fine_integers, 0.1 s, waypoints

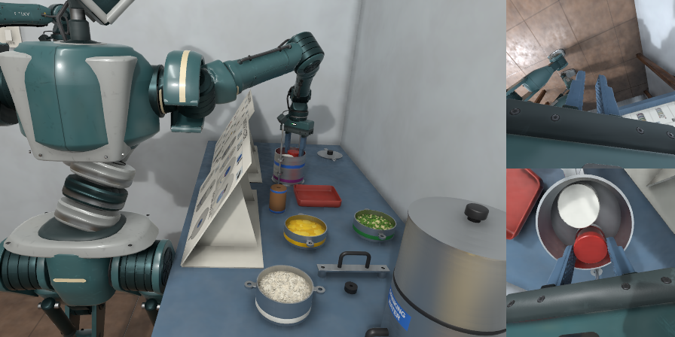R 448 -538 108, 1 1 -100, 59 81 2, 47. L 451 232 320, -1 0 -100, 80 -59 -1, 18. Base. Camera -750 -326 521, 93 -5 -38, -4 -100 5
44759,-53843,10811,9689,29817,229,4662,45077,23203,32017,-28010,-14126,57,1778,0,0,0

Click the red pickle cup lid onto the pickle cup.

44778,-53861,9951,9570,29846,194,3427,45161,23156,31966,-28002,-14122,64,1778,-5,12,2
